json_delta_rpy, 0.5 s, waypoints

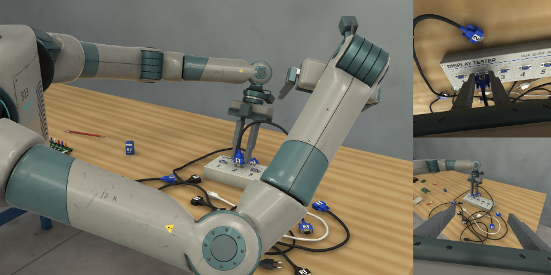R 678 -4 421, -1 86 -52, 96 -13 -23, 128. L 588 505 69, -24 -33 -91, 80 -60 0, 33. Camera 413 -1025 780, 4 92 -39, 100 -5 -2

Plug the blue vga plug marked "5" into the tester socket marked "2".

{"right": {"position": {"x": -0.6, "y": 0.0, "z": 0.4}, "rotation": {"roll": 0.1, "pitch": -0.1, "yaw": 0.0}}, "left": {"position": {"x": -1.1, "y": 0.0, "z": -8.0}, "rotation": {"roll": 0.0, "pitch": -0.1, "yaw": 0.0}, "grip": 0.18}}
